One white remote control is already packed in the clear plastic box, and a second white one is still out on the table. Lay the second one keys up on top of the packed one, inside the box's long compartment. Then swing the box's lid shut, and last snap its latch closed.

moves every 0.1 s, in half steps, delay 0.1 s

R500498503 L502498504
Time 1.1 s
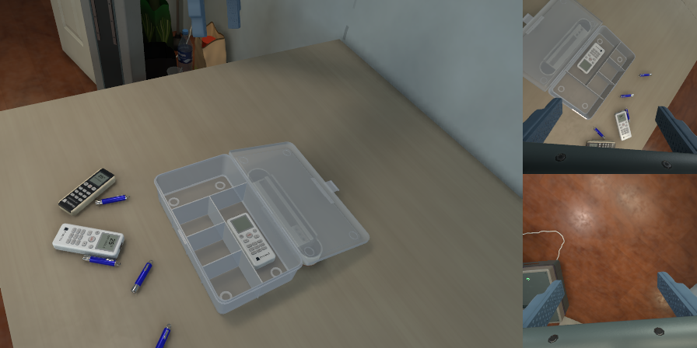C549 R187624474500600500403500524110e233525538 L496592405517590460458470414110e539534500

L500504500499500502500
L496514495495502504500
L488534486491504509500
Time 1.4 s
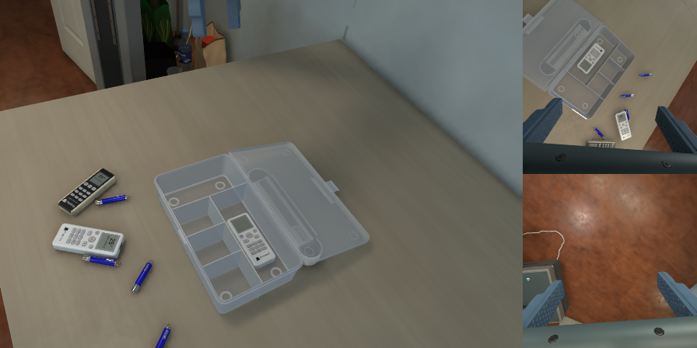C549 R187624474500600500403500524110e233525538 L496592404517590460458469414110e539534500

L479556478485506514500
L470582467478508521500
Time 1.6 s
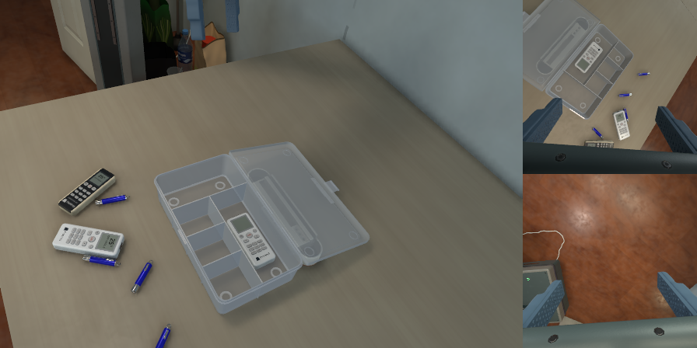C549 R187625474500600500403500524110e233525538 L495594403515590458458467415110e540536500

Re499500494 L457608457473510528500e518662495
L452620454465506532500e510642497
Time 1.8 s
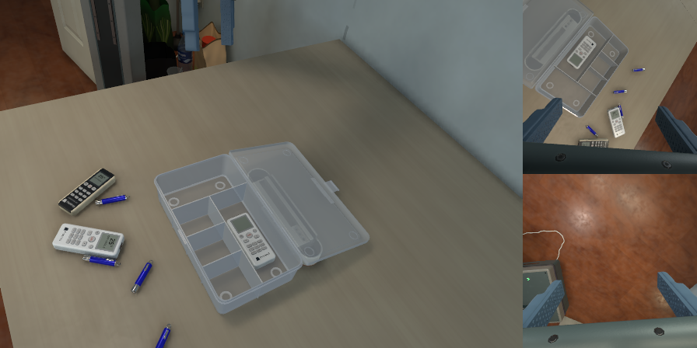C549 R187625474500600500403500524110e233525538 L493599401510588454458461418110e542545499

L453624460463500532500e501630506
L451618468463494532492
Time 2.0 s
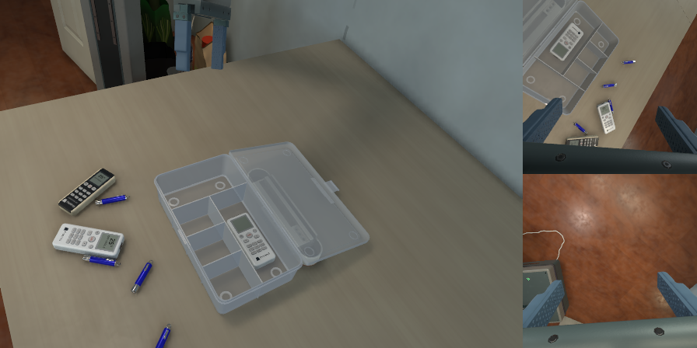C549 R187624474500600500403500524110e233525538 L489609397501584446460451422110e543558499

R500498503 L453612477468490529500
L457604482474486523500
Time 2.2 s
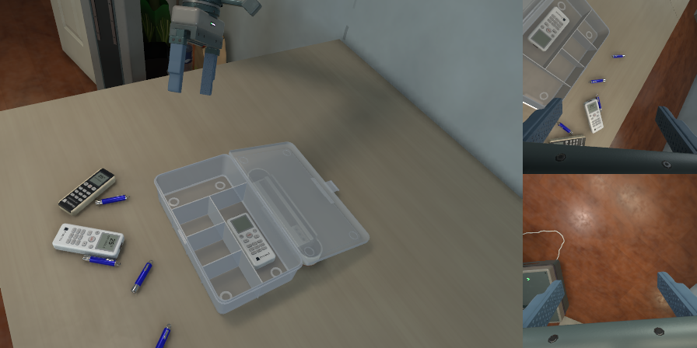C549 R187624474500600500403500524110e233525538 L485619394495578438466440427110e543569500

L459600481480484515500
L459598479490482508492
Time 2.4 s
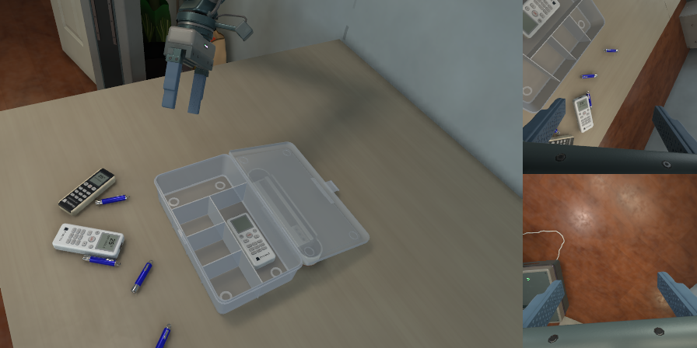C549 R187624474500600500403500524110e233525538 L482627392491573432472433431102e540587503

L452596474498480499500
L446594469507480493491
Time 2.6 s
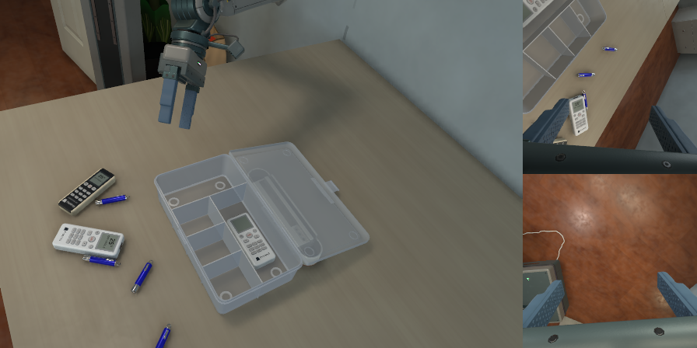C549 R187624474500600500403500524110e233525538 L479635390493570429478429433094e533607504

L436596462518478488500
L425600457527478482492
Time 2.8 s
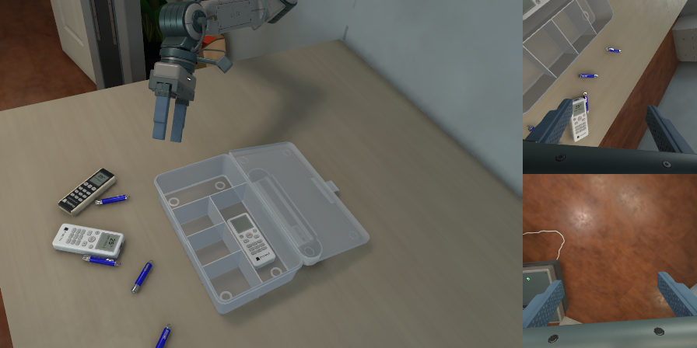C549 R187624474500600500403500524110e234525538 L476643388497570429481430431085e521625503

L411606452537476479500
L401608450544476475500
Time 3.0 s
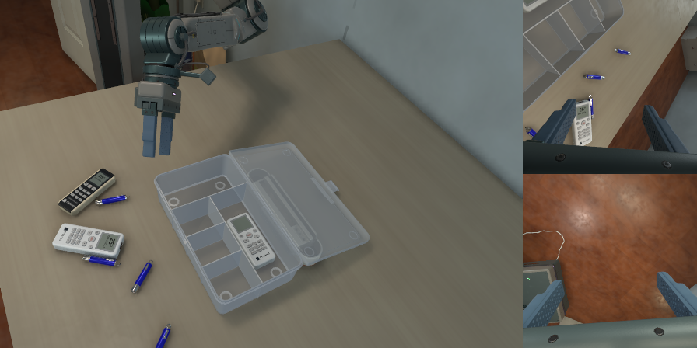C549 R187624474500600500403500524110e233525538 L472649385502573432482433428077e504639499

L392608451552474471500
L386602454556476466500
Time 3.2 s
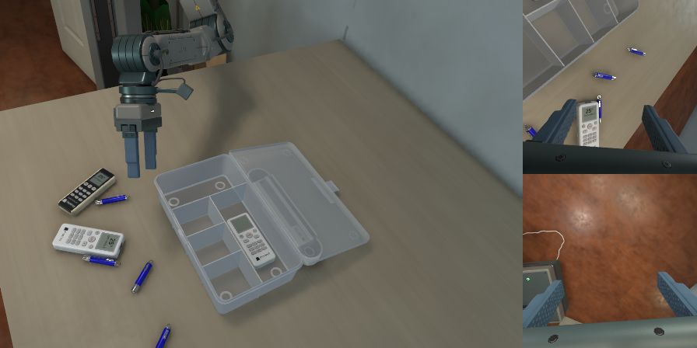C549 R187624474500600500403500524110e233525538 L464660380513581442484444419077e483648492

L381596461559478461500
L381586468559480458500
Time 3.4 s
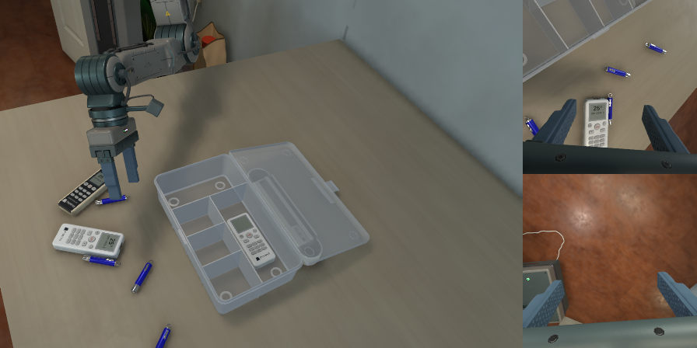C549 R187624474500600500403500524110e233525538 L457666377521585452485455412077e462651483

L392572476553484459500
L408554485542490464500
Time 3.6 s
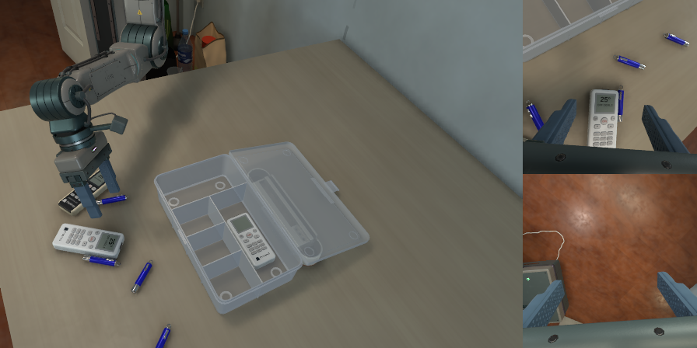C549 R187625474500600500403500524110e233525539 L448674373533589468487471405077e445648474

L433536492531494470500
L455522498519498479500
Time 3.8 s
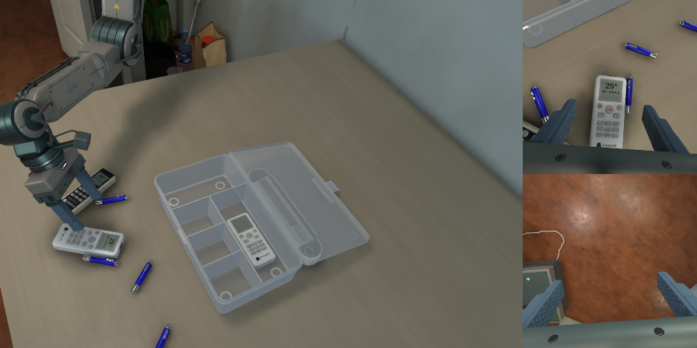C549 R186625474500600500403500524110e233525539 L439680371544588483489487401077e433642467

L476512500512500486500
hold
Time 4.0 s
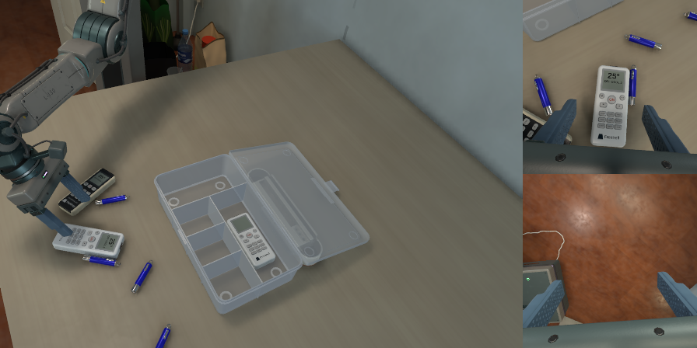C549 R187625474500600500403500524110e233525539 L433684370552585492490497401077e427638463

hold
hold
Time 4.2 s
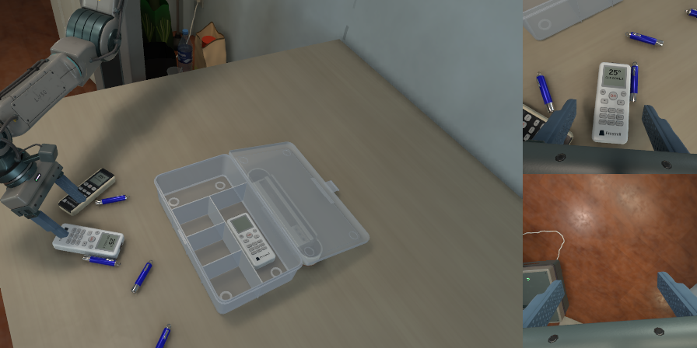C549 R187625474500600500403500524110e233525539 L432684370554584494490499401077e425636461

hold
hold
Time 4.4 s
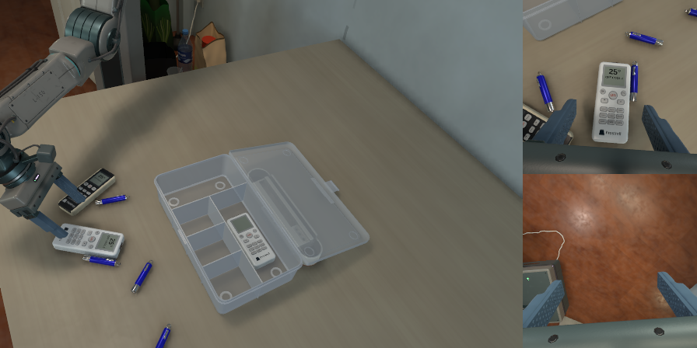C549 R187624474500600500403500524110e233525539 L431684370555584494489500401077e425636461

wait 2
L505496503
R503496502
L505496503
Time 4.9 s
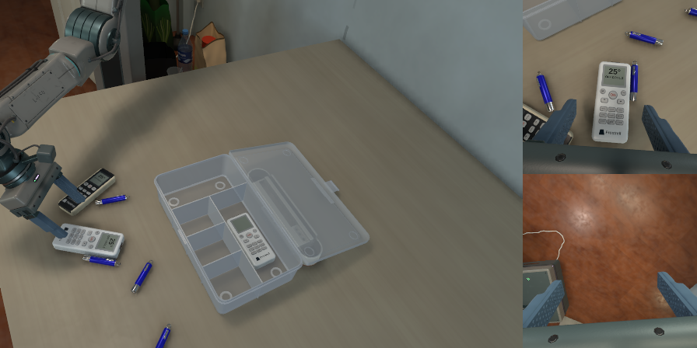C549 R187624474500600500403500524110e233525539 L431684370555584494489500401077e425636461

hold
hold
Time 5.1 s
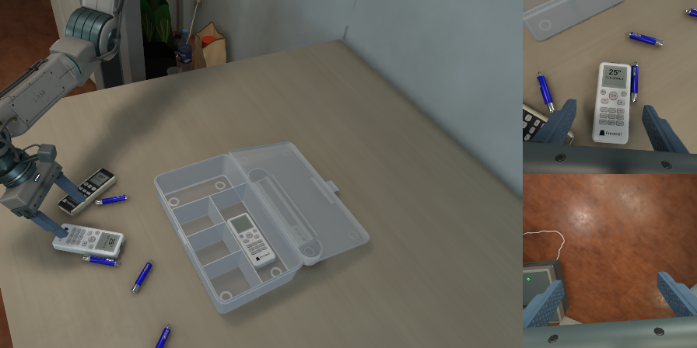C549 R187624474500600500403500524110e233525539 L432684370555584494489500401077e425636461

L504506501
L503518500
L505536496
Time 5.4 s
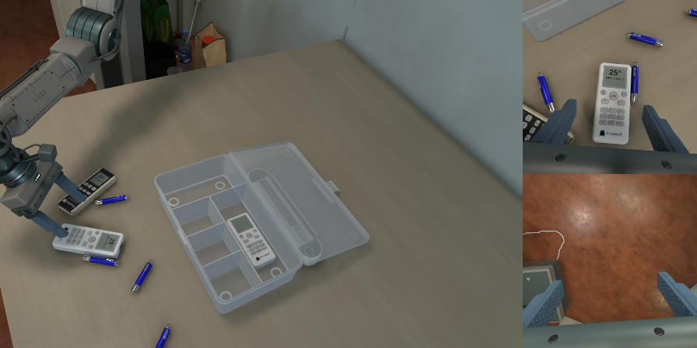C549 R187624474500600500403500524110e233525539 L432684370555584494489500401077e425636461

L505550493
L505562493
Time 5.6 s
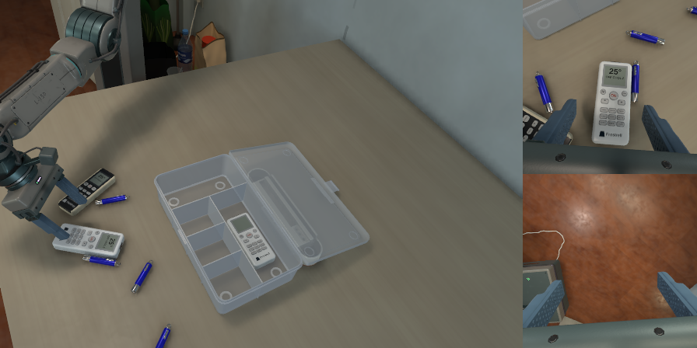C549 R187624474500600500403500524110e233525539 L432687370555584494489500401077e425636461

L505566493
L503560495
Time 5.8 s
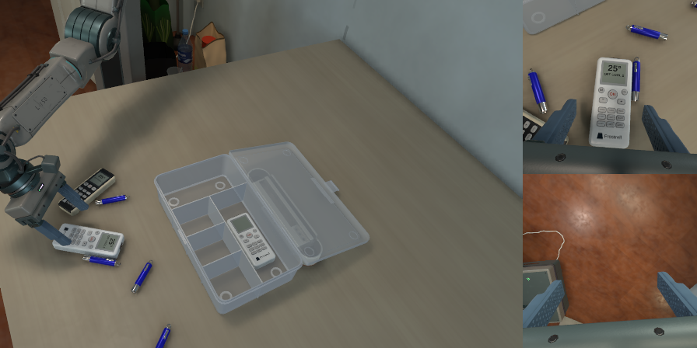C549 R187624474500600500403500524110e233525539 L432692369555584495489500401077e425634460

L504550498
L502534501
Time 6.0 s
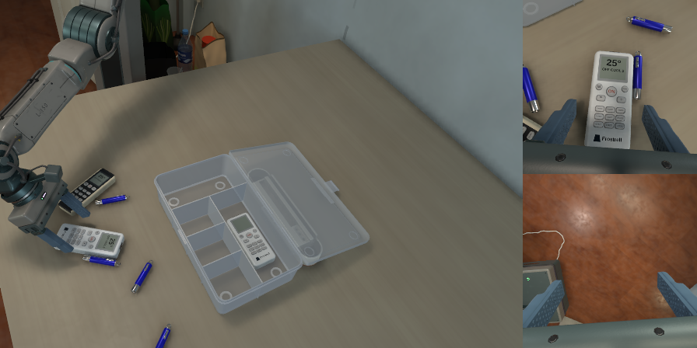C549 R187625474500600500403500524110e233525539 L432697369555583495490500401077e425633458

L503522502499500502500
hold
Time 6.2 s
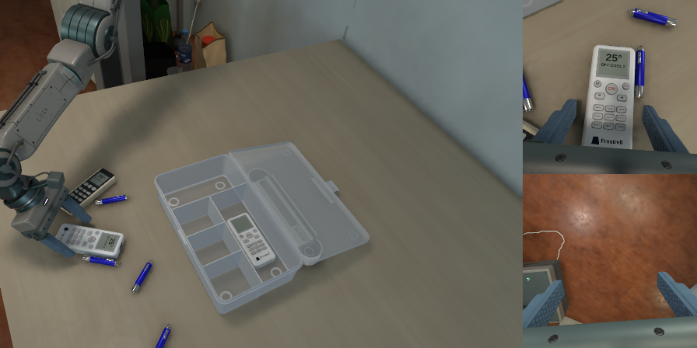C549 R187625474500600500403500524110e233525539 L432701369555584494489500401077e425631457

hold
hold
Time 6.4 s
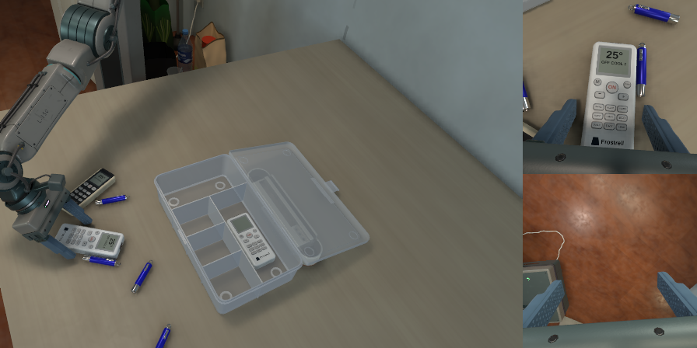C549 R187625474500600500403500524110e233525539 L432702369554584494489500401077e425631457

L502498501500500500465
hold
hold
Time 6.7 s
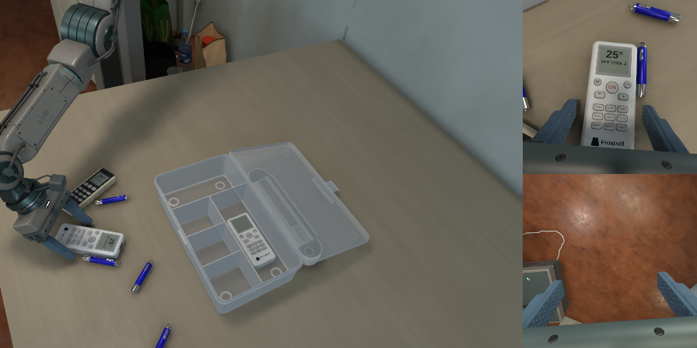C549 R187624474500600500403500524110e233525539 L432702369554584494489500401077e425631456

hold
hold
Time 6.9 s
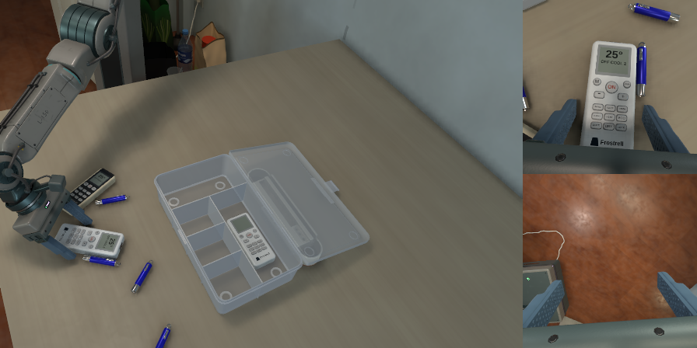C549 R187625474500600500403500524110e233525539 L432702369554584494489500401077e425631456

hold
hold
